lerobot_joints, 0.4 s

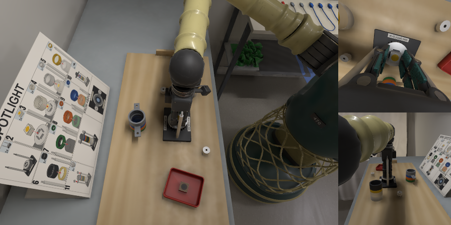R joints 119 47 71 107 -70 -87 -96, 702 -198 75, 0 1 -100, 47 88 1, 36. Torso joints 415. Camera 895 86 655, -25 -46 -85, -91 41 5
{"j1.pos": 119.0, "j2.pos": 47.3, "j3.pos": 71.2, "j4.pos": 107.3, "j5.pos": -70.4, "j6.pos": -87.0, "j7.pos": -95.8, "grip.pos": 32, "t1.pos": 414.8}

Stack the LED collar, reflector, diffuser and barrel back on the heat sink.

{"j1.pos": 120.0, "j2.pos": 47.1, "j3.pos": 72.4, "j4.pos": 106.3, "j5.pos": -69.2, "j6.pos": -88.8, "j7.pos": -96.1, "grip.pos": 32, "t1.pos": 413.5}
